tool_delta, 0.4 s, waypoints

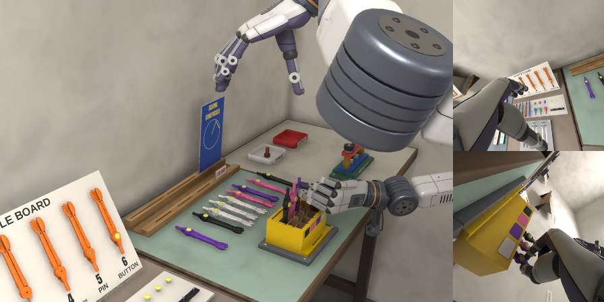R 191 519 1029, -87 -14 47, -48 1 -88, 1, tips 16 36 124, 17 59 126, 7 45 64, -10 42 57, -21 41 52. L 61 211 769, 0 100 0, 98 0 -18, 96, tips 15 12 123, 21 -106 124, 4 -106 125, -13 -107 122, -28 -104 102. Base. Camera 643, 1 39 92, 100 -4 0

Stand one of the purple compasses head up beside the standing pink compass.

R500500497500500500503t500498500i499501500m500500501r500499500l500500501 L500500500 B500500500
